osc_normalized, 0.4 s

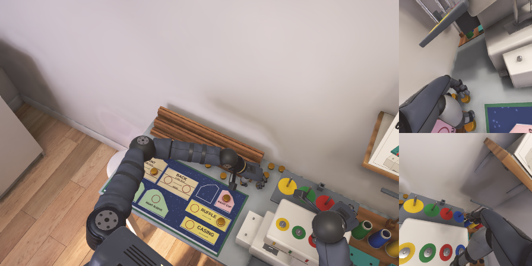R 600 -147 1107, 0 0 -100, 100 0 0, 96, tips 15 -12 123, 21 106 124, 4 106 125, -13 107 122, -28 104 102. L 621 160 809, 2 -1 -100, -76 65 -3, 36, tips 14 -22 124, 24 -72 126, 7 -72 125, -10 -40 66, -22 -39 60. Camera 115 -188 2085, 32 45 -83, 80 -60 -2

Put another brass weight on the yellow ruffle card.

[0.000, 0.001, 0.000, 0.000, 0.000, 0.000, -1.00, 0.000, 0.000, 0.000, 0.000, 0.000, 0.000, 0.000, 0.000, 0.000, 0.000, 0.000, 0.000, 0.000, 0.000, 0.000, 0.203, -0.034, -0.028, -0.014, -0.002, 0.090, 0.26, 0.000, 0.000, 0.000, 0.000, 0.000, 0.000, 0.000, 0.000, 0.000, 0.000, 0.000, 0.000, 0.000, 0.000, 0.000]
